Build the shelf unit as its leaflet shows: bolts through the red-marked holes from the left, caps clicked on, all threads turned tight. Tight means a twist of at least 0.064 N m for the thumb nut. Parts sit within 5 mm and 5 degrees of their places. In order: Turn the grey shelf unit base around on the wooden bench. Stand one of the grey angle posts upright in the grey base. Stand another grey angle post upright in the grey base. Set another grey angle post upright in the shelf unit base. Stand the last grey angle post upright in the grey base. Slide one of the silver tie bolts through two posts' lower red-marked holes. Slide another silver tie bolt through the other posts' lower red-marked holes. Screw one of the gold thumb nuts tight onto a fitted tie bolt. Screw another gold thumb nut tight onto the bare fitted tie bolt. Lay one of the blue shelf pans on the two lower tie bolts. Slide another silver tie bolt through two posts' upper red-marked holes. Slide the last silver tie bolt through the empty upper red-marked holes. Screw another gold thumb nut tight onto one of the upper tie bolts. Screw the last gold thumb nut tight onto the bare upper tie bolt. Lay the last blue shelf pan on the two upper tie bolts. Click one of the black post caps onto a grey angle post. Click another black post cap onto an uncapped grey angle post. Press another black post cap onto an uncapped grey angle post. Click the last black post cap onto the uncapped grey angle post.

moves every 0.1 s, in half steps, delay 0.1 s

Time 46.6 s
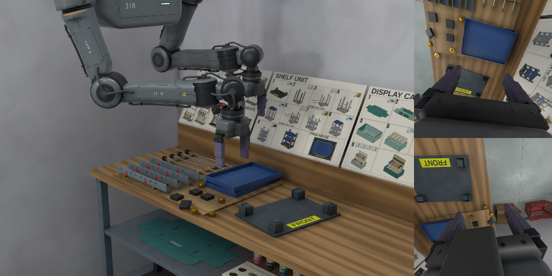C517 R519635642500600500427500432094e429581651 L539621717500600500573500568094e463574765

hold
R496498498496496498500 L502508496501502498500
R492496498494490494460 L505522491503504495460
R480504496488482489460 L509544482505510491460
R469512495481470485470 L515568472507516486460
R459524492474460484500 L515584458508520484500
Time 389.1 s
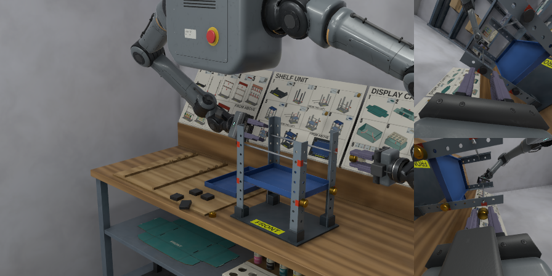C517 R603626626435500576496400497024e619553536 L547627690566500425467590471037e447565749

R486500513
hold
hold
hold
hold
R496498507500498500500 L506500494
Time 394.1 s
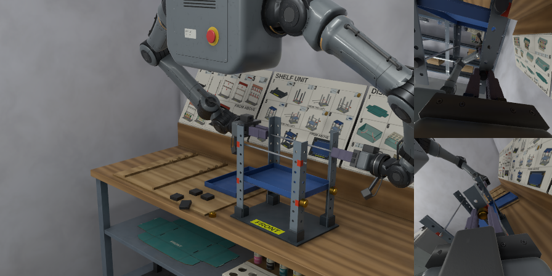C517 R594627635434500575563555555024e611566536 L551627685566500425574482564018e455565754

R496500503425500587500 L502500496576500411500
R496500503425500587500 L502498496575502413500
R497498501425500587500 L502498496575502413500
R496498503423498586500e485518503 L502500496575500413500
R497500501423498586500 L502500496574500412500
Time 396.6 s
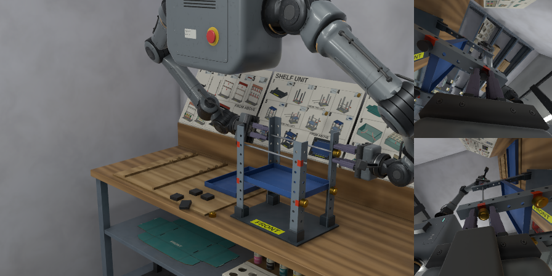C517 R594626635434500575513598512031e609568536 L552627685566501425541416535018e457564755

R502500501574502415500 L500500500424500584500
R500500500574500415500 L501500498426500585500e494504494
R500500500574500415500 L500500500426500585500
R502500501576500416500 L502500501426502585500
R501502498574500415500 L500500500425502587500
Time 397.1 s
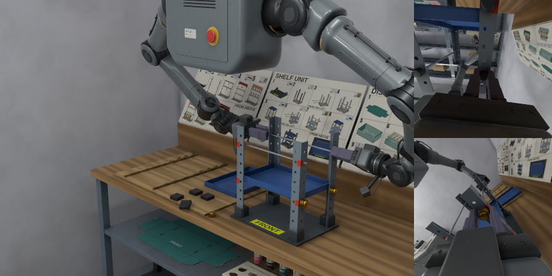C517 R594626636434500575569540561031e612564536 L552627685566500425575498566018e455565753

R500500500574502415500 L500500500426500585500
R500500500574500415500 L500500500426500585500e492506494
R500500500574500415500 L499500497426500585500
R502498501576500416500 L502498501426500585500
R498500499574500415500 L500500500426502585500
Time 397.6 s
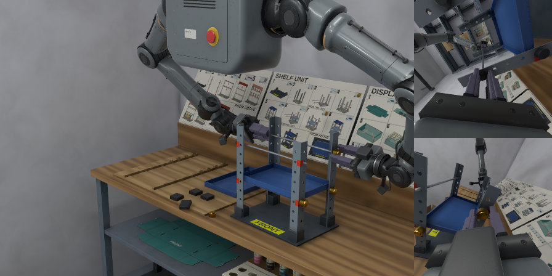C517 R595626635434500575553429547031e616560537 L552627685566500425528593525018e451568750

R500500500574502415500 L500500500426502585500
R500500500568500423488 L500498500431500579500e494504494
R500500500543500453500 L500500500456500549500
R502500501516500483500
hold
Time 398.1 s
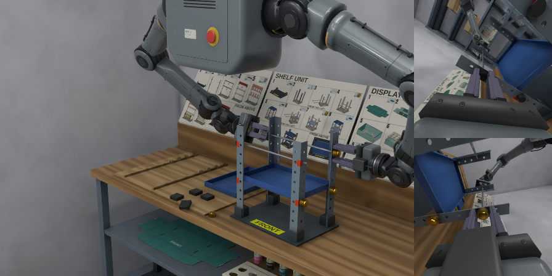C517 R594626636434500575497400497031e618558538 L552627685565500424467590472018e450569749

hold
hold
R500500500494500506500 L500500500506500494500
R500500500467500537494 L500500500530498464500
R500500500439500569500 L500500500559498432500
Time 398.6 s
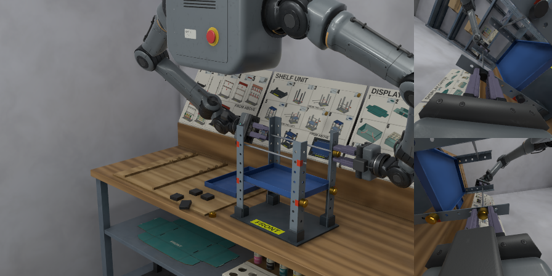C517 R595626636434500575498400498024e618558538 L552627685565500424469591473018e450569749

R498500499428500582500 L500500500573500417500
R500502500426500585500 L500500500574500415500
R500500500424500584500 L501500498574500415500
R500500500424498584500 L501498498574500415500e514490512
R498500499426498585500 L500498500574500415500
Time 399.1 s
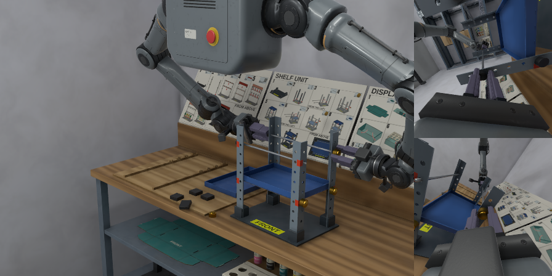C517 R594627636434500575562443554024e615561537 L552627685565500424540584535018e452567751

R497500501426500585500 L500500500575500413500
R498500499424500584500 L500500500574500412500
R500498500426498585500e491510500 L501500498573500414500
R502498501426500585500 L502500501574500415500
R500500500426500585500 L500500500574500415500e516490513
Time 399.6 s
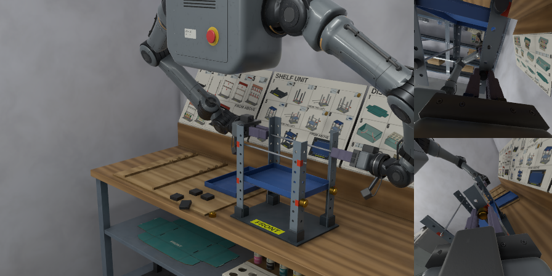C517 R594627635434500575566547558024e612564536 L552627685565500424575491565018e455565753

R500500500426500585500 L501500498574500415500
R500500500426500585500 L500500500574500415500
R500500500426500585500 L500500500574500415500
R499500502426500585500 L500500500573500414500
R499498502426500585500 L500500500574500412500
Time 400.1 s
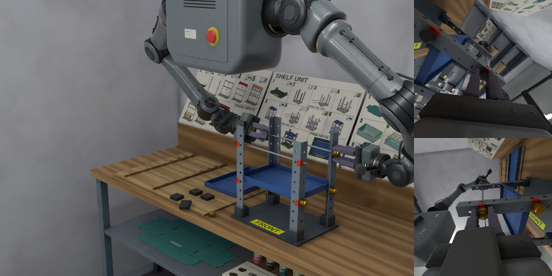C517 R594627635434500575499600500024e607570536 L552627685566500424529408525018e458563756

R500498500426500585500 L500498500575500413500e518492509
R500500500426500585500 L501500498574500415500
R502500501431500579500 L502500501569500421500
R500500500459500548500 L500500500541500452500
R500500500486500518500 L500500500514500482500
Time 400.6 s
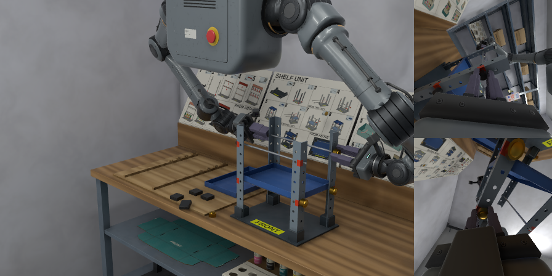C517 R594626636434500575432543441024e601577538 L552627685566500425450425456018e462562758

hold
hold
R500500500501500498510
R500500500501500498507
hold
